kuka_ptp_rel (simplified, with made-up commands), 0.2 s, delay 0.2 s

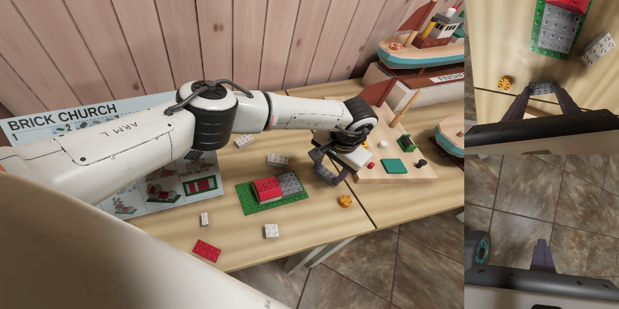R joints -16 9 9 28 -87 -3 -97, 73 -423 333, 19 -27 -94, -5 -96 26, 0. L joints 75 -9 -97 42 -103 66 -151, 580 -74 761, 19 -9 -98, 45 89 0, 62. Torso joints 343. Base. Head 25 52. Camera 138 32 1305, 56 26 -79, 42 -91 0

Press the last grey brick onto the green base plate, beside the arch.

L: PTP_REL {A1 2.04, A2 1.89, A3 0.52, A4 4.14, A5 0.44, A6 1.79, A7 1.55}
L: GRIP(52.5)
